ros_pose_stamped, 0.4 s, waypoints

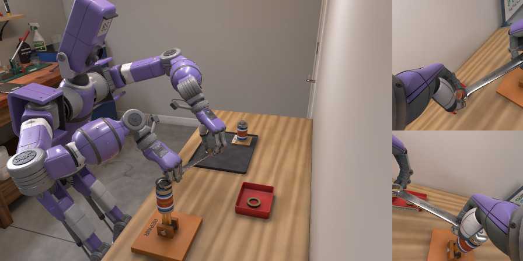R 537 -211 198, 14 15 -98, 91 -40 7, 0, tips 17 35 122, 17 48 122, 7 45 63, -10 44 56. L 605 -48 222, 2 -7 -100, -92 40 -5, 25, tips 15 -23 125, 23 -64 125, 7 -63 124, -10 -43 55. Base. Camera 863 -952 775, -29 84 -45, 95 31 -4
right_pose: {position: {x: 0.5365, y: -0.2113, z: 0.1978}, orientation: {x: -0.831, y: -0.547, z: -0.098, w: 0.024}}
right_gripper: {position: 0.0000}
right_thumb: {thumb_x: 0.0172, thumb_y: 0.0348, thumb_z: 0.1220}
right_index: {index_x: 0.0174, index_y: 0.0482, index_z: 0.1224}
right_middle: {middle_x: 0.0066, middle_y: 0.0449, middle_z: 0.0627}
right_ring: {ring_x: -0.0101, ring_y: 0.0436, ring_z: 0.0558}
left_pose: {position: {x: 0.6055, y: -0.0484, z: 0.2219}, orientation: {x: 0.547, y: -0.836, z: 0.036, w: 0.011}}
left_gripper: {position: 0.0254}
left_thumb: {thumb_x: 0.0150, thumb_y: -0.0231, thumb_z: 0.1246}
left_index: {index_x: 0.0235, index_y: -0.0639, index_z: 0.1246}
left_middle: {middle_x: 0.0066, middle_y: -0.0630, middle_z: 0.1242}
left_ring: {ring_x: -0.0103, ring_y: -0.0432, ring_z: 0.0552}
base: {forward: 0.0000, left: 0.0000, turn_left: 0.000}

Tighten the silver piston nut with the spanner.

right_pose: {position: {x: 0.5443, y: -0.2180, z: 0.1988}, orientation: {x: -0.868, y: -0.485, z: -0.103, w: 0.020}}
right_thumb: {thumb_x: 0.0200, thumb_y: 0.0549, thumb_z: 0.1149}
right_index: {index_x: 0.0208, index_y: 0.0320, index_z: 0.1142}
right_middle: {middle_x: 0.0066, middle_y: 0.0444, middle_z: 0.0631}
left_pose: {position: {x: 0.6375, y: -0.0681, z: 0.2223}, orientation: {x: 0.484, y: -0.874, z: 0.043, w: 0.012}}
left_gripper: {position: 0.0104}
left_thumb: {thumb_x: 0.0120, thumb_y: -0.0522, thumb_z: 0.1154}
left_index: {index_x: 0.0215, index_y: -0.0506, index_z: 0.1195}
left_middle: {middle_x: 0.0066, middle_y: -0.0558, middle_z: 0.1211}
left_ring: {ring_x: -0.0103, ring_y: -0.0432, ring_z: 0.0551}
base: {forward: 0.0001, left: -0.0001, turn_left: 0.000}
